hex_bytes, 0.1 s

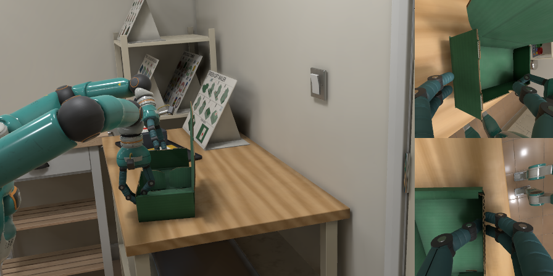R -222 485 1286, 0 100 0, -100 0 -10, 0, tips 0 -8 144, 12 6 146, -12 6 146. L -175 412 1494, 25 80 -55, -5 -56 -83, 94, tips 0 55 146, 12 -55 147, -12 -58 146. Base. Camera 539, -2 25 97, 100 6 0

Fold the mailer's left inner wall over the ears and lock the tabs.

800800800800800800FFF8008008008008008008008008007E87A780A7077FB80145180080080080080080080080D801800800800
